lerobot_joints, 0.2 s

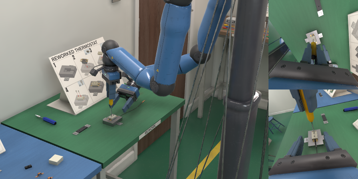R joints -15 7 63 70 -69 77, 436 82 62, 0 91 -42, 100 0 0, 66. L joints -13 3 106 0 -109 -108, 439 131 139, 0 0 -100, 85 -52 0, 16. Torso joints 841. Base. Camera -571 1480 916, 50 -76 -41, -84 -55 1
{"right_j1.pos": -14.9, "right_j2.pos": 7.3, "right_j3.pos": 62.7, "right_j4.pos": 70.0, "right_j5.pos": -68.8, "right_j6.pos": 77.0, "right_grip.pos": 70, "left_j1.pos": -13.5, "left_j2.pos": 2.9, "left_j3.pos": 106.1, "left_j4.pos": -0.3, "left_j5.pos": -108.8, "left_j6.pos": -107.9, "left_grip.pos": 18, "t1.pos": 840.9, "forward.pos": 0.0, "left.pos": 0.0, "turn_left.pos": 0.0}

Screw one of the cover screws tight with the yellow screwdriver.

{"right_j1.pos": -15.0, "right_j2.pos": 7.3, "right_j3.pos": 62.7, "right_j4.pos": 70.0, "right_j5.pos": -68.8, "right_j6.pos": 77.0, "right_grip.pos": 70, "left_j1.pos": -13.3, "left_j2.pos": 2.9, "left_j3.pos": 106.1, "left_j4.pos": -0.3, "left_j5.pos": -109.1, "left_j6.pos": -83.8, "left_grip.pos": 0, "t1.pos": 841.0, "forward.pos": 0.1, "left.pos": 0.0, "turn_left.pos": 0.0}
